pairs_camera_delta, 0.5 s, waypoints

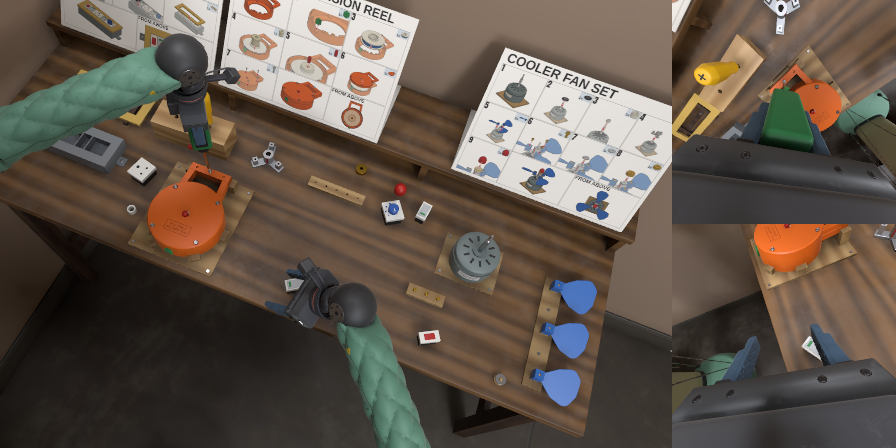R -112 137 1144, -68 -6 73, 50 -76 41, 72. L -286 -197 1140, -9 42 90, 21 89 -40, 42. Base. Camera 1201, 9 -42 -90

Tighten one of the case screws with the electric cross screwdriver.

R: position x=+0 y=+0 z=+0 rotation rx=+0.0 ry=-0.1 rz=+0.0 | L: position x=+1 y=+4 z=+13 rotation rx=+0.2 ry=+0.2 rz=-0.6 grip=-10 | base forward=+0 left=+0 turn_left=+0.0
